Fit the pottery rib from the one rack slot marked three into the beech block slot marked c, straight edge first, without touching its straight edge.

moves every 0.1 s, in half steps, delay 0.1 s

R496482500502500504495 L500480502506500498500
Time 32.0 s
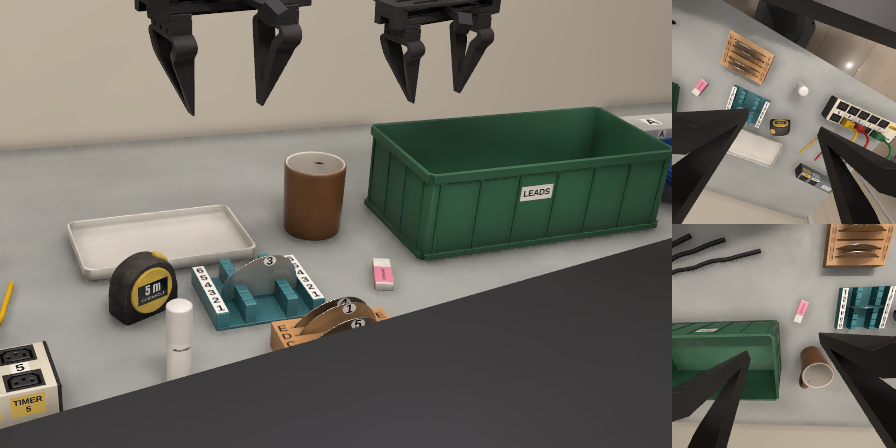C525 R533585507501600500416501446066 L480573451499600499416499446066

R488486499502496506500 L498480500
R475492494503490508496 L494480496
R461498487503480508500 L487480493
R448506482503472510495 L479478488
R440512477503464510500 L471472482
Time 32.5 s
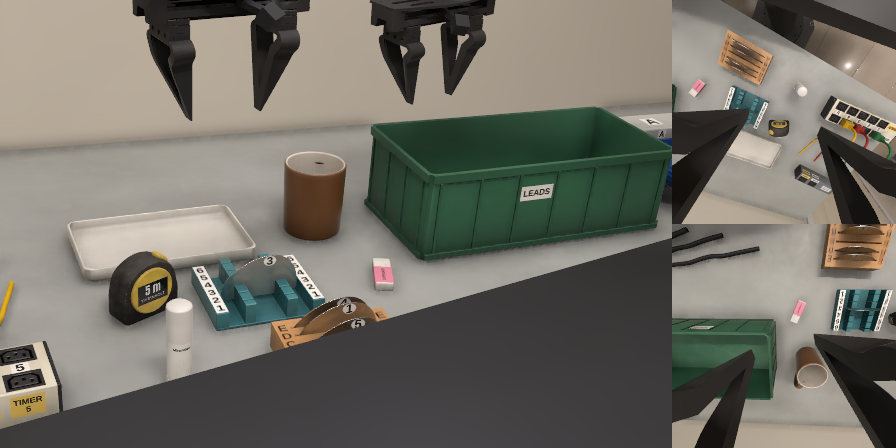C525 R530586506500600500419500441052 L479574450499600498416498446066

R432518473503458512495 L462466479508500497500
R425520470503452512500 L458464473
R423522468501450514496 L453464470
R421522466501450514500 L453466470
R419520466501450514495 L452466472
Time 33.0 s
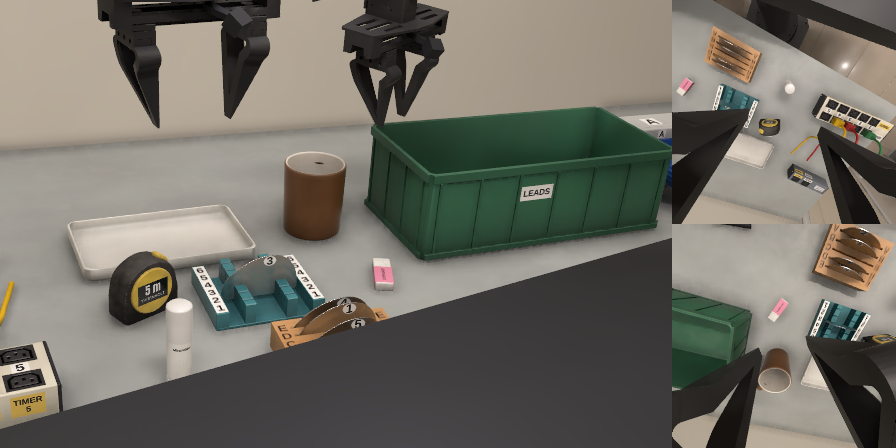C525 R520591502496600500437498422043 L473575446499600497415497447066

R417518466503450514500 L456468473
R419518466503450514495 L460468475
R421518466503450514500 L466470479
R423518464503450512496 L473470484
R425518464501450512500 L481472489
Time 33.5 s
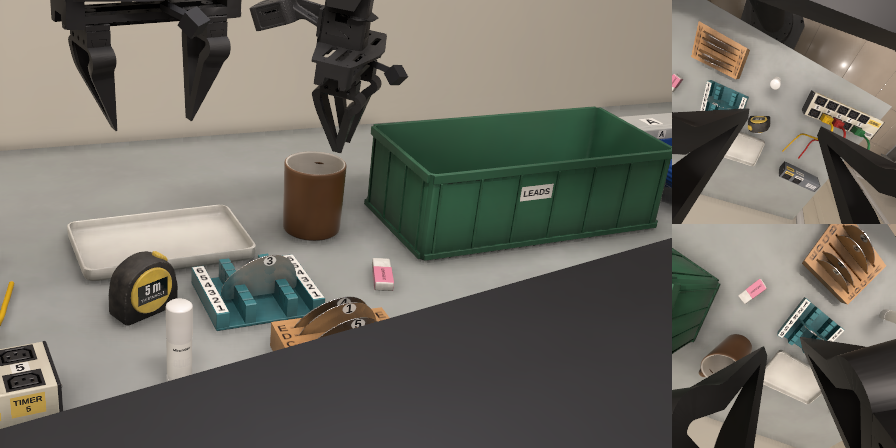C525 R506598495490599499470496405029 L465574441499600497415498447066

R425520464501450512495
R427524466501450512500
R429530467503450514496
R436538471503450514500
R446544476501452514500
